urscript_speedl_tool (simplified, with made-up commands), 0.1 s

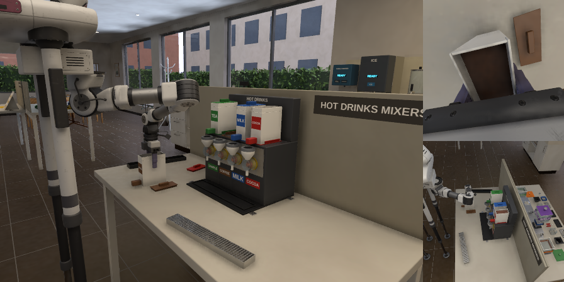R -290 409 1333, 0 100 0, 55 0 -83, 56. Base. Camera 1246, 0 21 98, 100 0 0

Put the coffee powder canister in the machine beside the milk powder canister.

speedl(in_tool([0.003, 0.016, -0.139, 0.00, 0.00, 0.00]), a=5)
rq_move(134)
set_base([0.000, 0.000, 0.00])
